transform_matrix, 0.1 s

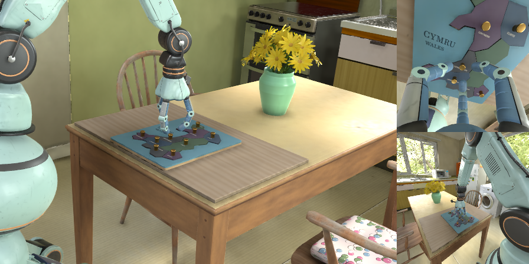R 378 -159 65, 1 0 -100, -31 -95 -1, 41, tips 0 -30 147, 23 14 146, -24 14 146. Base. Camera -706 -1003 598, 76 53 -37, 59 -81 6
matrix: 0.951 -0.310 0.013 0.378 -0.310 -0.951 0.002 -0.159 0.012 -0.006 -1.000 0.065; gripper: 0.041; thumb: 0.000 -0.030 0.147; index: 0.023 0.014 0.146; middle: -0.024 0.014 0.146
base: 0.000 0.000 0.000

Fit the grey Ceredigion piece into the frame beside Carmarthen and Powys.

matrix: 0.944 -0.331 0.015 0.377 -0.331 -0.944 -0.002 -0.174 0.015 -0.004 -1.000 0.100; gripper: 0.059; thumb: 0.000 -0.038 0.146; index: 0.033 0.019 0.146; middle: -0.033 0.019 0.146
